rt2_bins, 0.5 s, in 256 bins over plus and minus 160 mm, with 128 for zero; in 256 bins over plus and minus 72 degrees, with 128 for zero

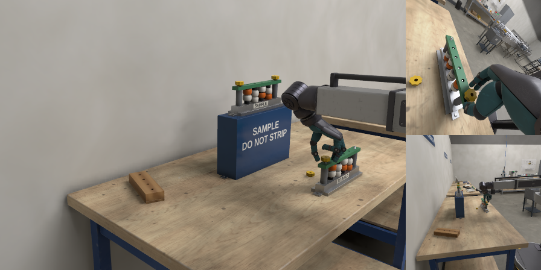R 666 -82 120, 0 -1 -100, -58 -82 0, 38, tips 15 21 122, 23 74 123, 6 74 123, -8 31 76, -18 31 68. Base. Camera -78 921 526, 79 -55 -27, -58 -82 0

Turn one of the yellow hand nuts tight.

0 129 130 129 128 128 209 151 128 128 128 128 128 128 128 128 128 128 128 128 128 129 130 128 128 128
